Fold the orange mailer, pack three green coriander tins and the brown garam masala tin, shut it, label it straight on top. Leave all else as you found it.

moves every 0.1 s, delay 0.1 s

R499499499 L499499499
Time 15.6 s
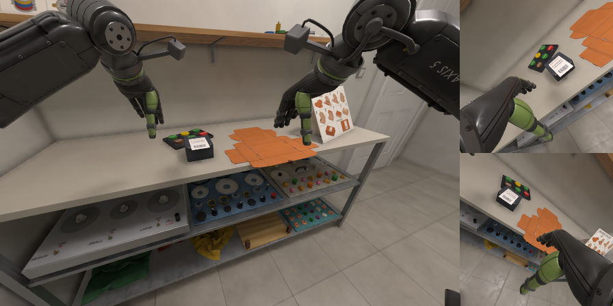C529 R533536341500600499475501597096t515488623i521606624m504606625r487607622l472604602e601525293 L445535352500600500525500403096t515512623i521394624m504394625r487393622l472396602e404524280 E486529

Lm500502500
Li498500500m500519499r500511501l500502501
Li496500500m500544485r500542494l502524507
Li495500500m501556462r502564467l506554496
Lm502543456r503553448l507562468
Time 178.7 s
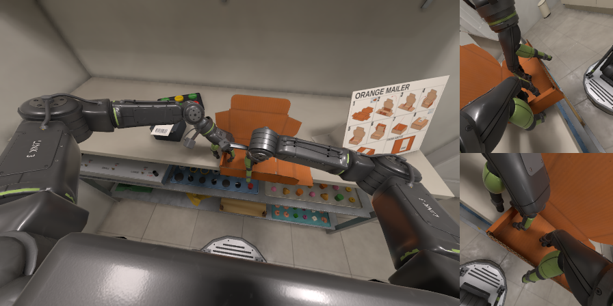C553 R514631322496595468511532594086t517505627i514610622m501601623r486608621l472604602e587583293 L489628340496600501401496515030t516483624i524421627m507456564r490459559l478460553e404559314 E508554

R501483496i501495502m500503500 L505463500500499500500t500503500i494497498m500500506r500500504e500480501
R502479497497496501500t500495499i502498501m501506501 L521468499501497499500t499499501m500500503r500500502l500500502e511484507
R505480497499491500500t499490498i504500501m502503502r500499500 L536483499500496498500i497499499r500500502e524493513
R510482499501484500500t499488497i505501500m502501502 L542497501500495498500e530498514
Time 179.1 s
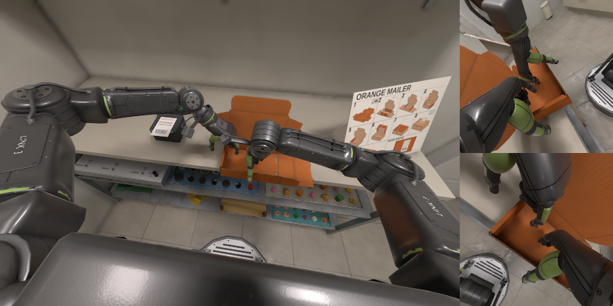C554 R514626320496592462509538592087t517504627i515605624m501606623r487608621l472604602e588581293 L492616340497600501401497513055t515501624i517406625m506456574r490459564l478461557e405553314 E508554

R514484500501478500500t499489497 L538509502500495497500r500500502l500500502
R512483500501474501500i503501500 L526520497499497498500
R512481500502473500500m502500500 L510525497i501494500
R509479500503471500500 L504529495i501490499l501500501
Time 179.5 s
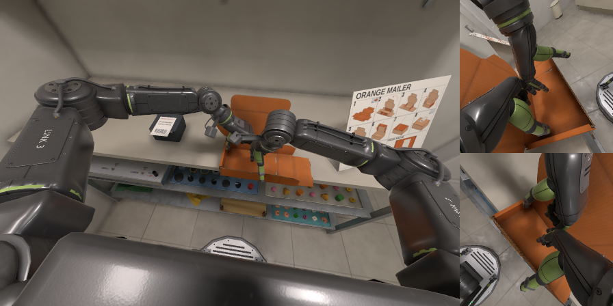C554 R521620320506593463483538591096t516491624i520604625m500605626r487607621l472604602e594576291 L506618342501600500400501506051t515501625i514413626m506456574r490459566l478461559e414554318 E508554

R509480498504470500500i500501500m503503499r501500500 L503529496i501490499
R516484491505470502500m504504499 L502527498i500492498e509512502
R525490483506472505500m504505499 L502523498i500493499e508507502
R534496474507474508500m502502500 L500514499i500499500e505506501
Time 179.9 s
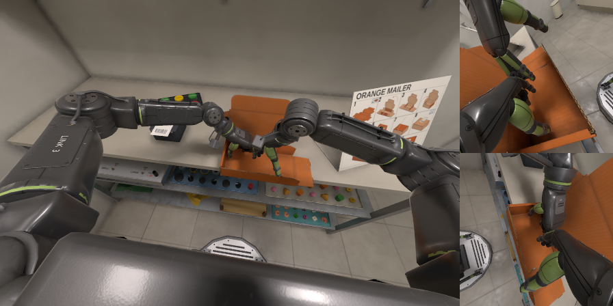C554 R528613319518595473448532579096t516490623i521606624m503606625r487607621l472604602e602571286 L508630341502600499400502506056t515501625i515403625m506456574r490459566l479461560e417560319 E508554

R538499468508476510500t500499500m501499500 Li500503501
R539500466509477510500 Li500505501
R538503466508478509500t500499500m499499500
R537510467506481508500t500499500 Li500502500
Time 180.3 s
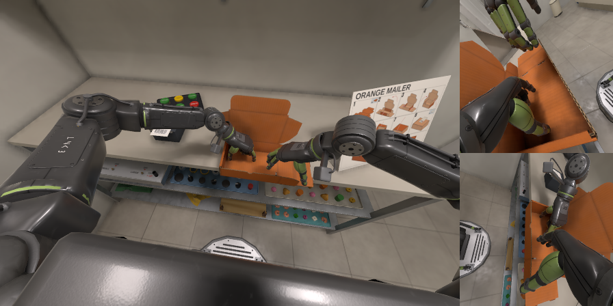C554 R542612308511599491419515557096t515489623i521606624m505607625r488607621l472604602e621569261 L507633341500600500400500506055t515501625i515404626m506457574r490459566l479461560e417562319 E508554

R535518469505486506500
R530526471503493503500
R525530473
R519527478500499500500
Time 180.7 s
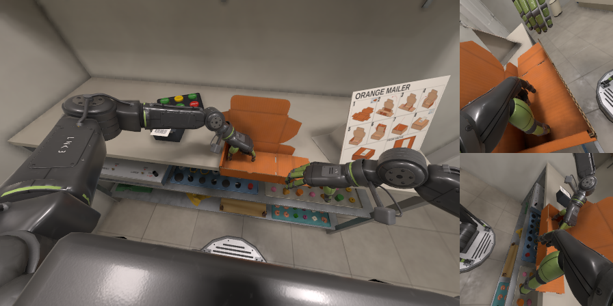C554 R557619295503600500408502540096t515488623i521606624m504607625r488607621l472604602e629561233 L507634341500600500400500506054t515501625i515406626m506457574r490459566l479461560e417562319 E508554

R514521484
R507511491
hold
R499499499
